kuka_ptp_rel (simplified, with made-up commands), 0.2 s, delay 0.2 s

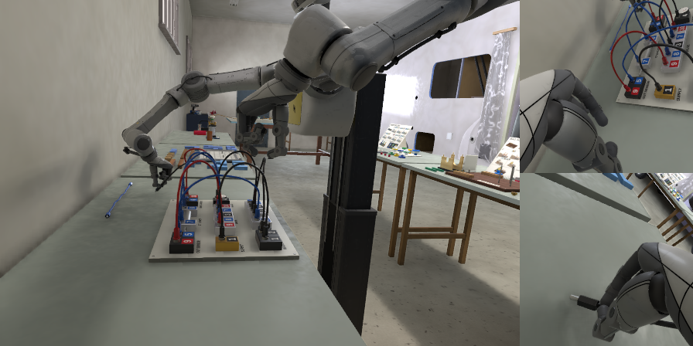R joints 80 31 -122 53 -71 85 -19, 602 -270 38, -5 -1 -100, -64 -77 4, 0, tips 18 43 123, 19 57 125, 7 47 70, -11 45 61. L joints 80 135 -115 113 -35 48 94, 312 540 304, 0 0 -100, -71 70 0, 12, tips 16 -30 122, 18 -71 124, 7 -47 80, -11 -43 71. Torso joints 860. Base. Camera 418 1174 400, -16 -97 -20, -99 15 5

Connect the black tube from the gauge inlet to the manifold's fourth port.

R: PTP_REL {A1 0.28, A2 4.77, A3 1.46, A4 9.28, A5 4.16, A6 -2.02, A7 12.32}
R: GRIP(0.4)
L: PTP_REL {A1 -0.01, A2 -0.02, A3 0.07, A4 -0.01, A5 -0.01, A6 0.03, A7 0.06}
L: GRIP(12.6)
